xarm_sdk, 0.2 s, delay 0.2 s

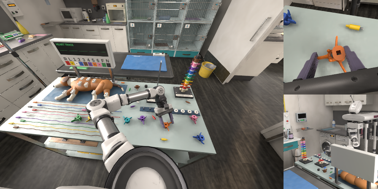R 553 -133 24, -62 -36 -70, -50 87 0, 60. Base. Camera 250 8 603, 69 7 -72, 10 -100 0
arm.set_servo_cartesian([553.4, -133.2, 24.4, 179.8, -45.4, -149.8])
arm.set_gripper_position(461)
base.move(0.0, 0.0, 0.0)

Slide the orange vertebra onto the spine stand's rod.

arm.set_servo_cartesian([566.8, -126.8, 100.4, 179.8, -45.2, -145.2])
arm.set_gripper_position(384)
base.move(-0.2, -0.1, 0.0)
